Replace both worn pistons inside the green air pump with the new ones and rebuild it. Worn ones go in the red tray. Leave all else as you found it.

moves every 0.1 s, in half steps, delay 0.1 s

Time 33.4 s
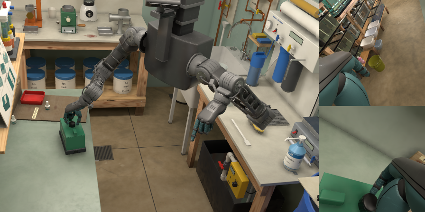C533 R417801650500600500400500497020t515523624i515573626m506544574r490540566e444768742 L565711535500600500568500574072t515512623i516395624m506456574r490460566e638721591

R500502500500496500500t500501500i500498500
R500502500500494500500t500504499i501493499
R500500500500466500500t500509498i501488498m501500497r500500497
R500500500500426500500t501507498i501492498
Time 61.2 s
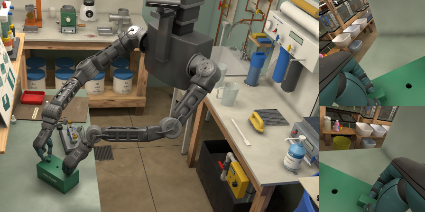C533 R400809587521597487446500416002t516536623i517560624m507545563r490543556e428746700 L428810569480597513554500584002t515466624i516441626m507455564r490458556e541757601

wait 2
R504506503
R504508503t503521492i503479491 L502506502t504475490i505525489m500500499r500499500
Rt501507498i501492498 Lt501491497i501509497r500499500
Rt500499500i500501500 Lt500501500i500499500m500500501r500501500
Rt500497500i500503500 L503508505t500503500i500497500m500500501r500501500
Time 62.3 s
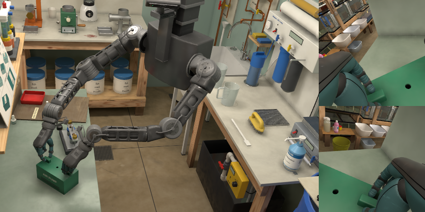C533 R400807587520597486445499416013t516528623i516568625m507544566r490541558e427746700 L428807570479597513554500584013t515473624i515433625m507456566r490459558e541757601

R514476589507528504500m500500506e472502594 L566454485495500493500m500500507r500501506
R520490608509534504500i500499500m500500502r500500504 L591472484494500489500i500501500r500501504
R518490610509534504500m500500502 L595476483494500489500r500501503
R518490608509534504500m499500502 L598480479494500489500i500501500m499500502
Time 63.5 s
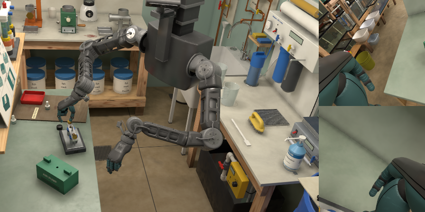C533 R408797653502600496403501475017t515524624i515569626m506543574r490540565e422741752 L483791559499600500554501584015t515475624i515431626m507457574r490460566e586757586

R510496569507522504500
R505498536504512501500
R501500513
Re495492497
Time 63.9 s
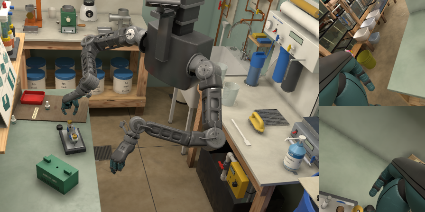C533 R410796666500600499401500488017t515524624i515569626m506543574r490540566e423737760 L486790559500600500554500584015t515475624i515431626m507457574r490460566e590756586

R500500500502500500500
hold
hold
R500530500
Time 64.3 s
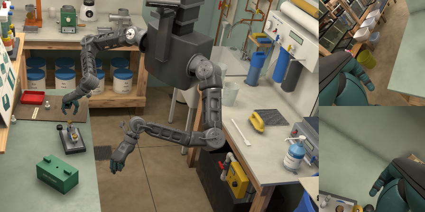C533 R410796666500600500401499488017t515524624i515569626m506543574r490540566e422736760 L486790559500600500554500584015t515475624i515431626m507457574r490460566e589756586

R498556500
R502564500500500498500
R502554500
R500532500
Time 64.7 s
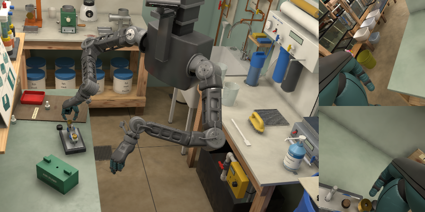C533 R410807666500600500401500488017t515524624i515569626m506543574r490540566e424739759 L486790559500600500554500584015t515475624i515431626m507457574r490460566e589756586

R500512500
hold
hold
R500498500500498500500t500504500i500495500
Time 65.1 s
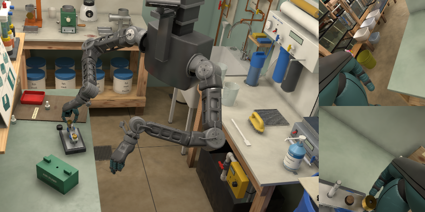C533 R410810666500600500401500488017t515524624i515569626m506543574r490540566e425741758 L486790559500600500554500584015t515475624i515431626m507457574r490460566e589756586

hold
R498500500500496500500t500504500i500494500
R500500500500496500500t500503500i500499499
R500500500500496500500t500503500
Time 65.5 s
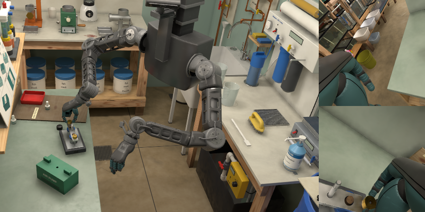C533 R410810666500600500401500486011t515528624i515566626m506544574r490540566e424741759 L486790559500600500554500584015t515475624i515431626m507457574r490460566e589756586

R502500500500488500500t500503500
R500500500500454500500t500503500i500501500
R500500500500418500500t500504499i500494499m500500499r500500499
R500500502500400500500t501510497i502487497m500500497r500500497
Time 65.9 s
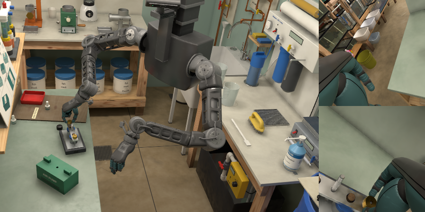C533 R410810666500600500407500463010t516530624i515567625m506544574r490540566e424737762 L486790559500600500554500584015t515475624i515431626m507457574r490460566e589756586

R500500502500398498500t500515495i502484495
R500500502500412498500m500500497r500500497e491440523
R500498502498430500500t499515495i502485495m500500497r500500497
R498498502498438500500m500500497
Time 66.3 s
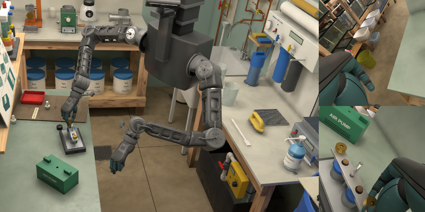C533 R410810666500600501452501413007t517532624i515564625m506544571r490540563e422723769 L486790559500600500554500584015t515475624i515431626m507457574r490460566e589756586

R498500502500440498500m500500497r500500497
R498498502500446498500m500500497r500501497
R496498499498450500500 L500500500
R496500499500450500500m500500497r500501497
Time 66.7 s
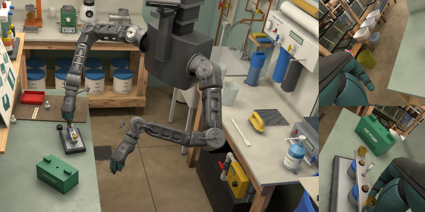C533 R410810666500600501491501400007t517532624i516564625m506544567r490541559e421719769 L486790559500600500554500584015t515475624i515431626m507457574r490460566e589756586

R496500499500446500500
R498500500500440500500
R498498498500438498500m500501498r500501499
R498498498500432498500
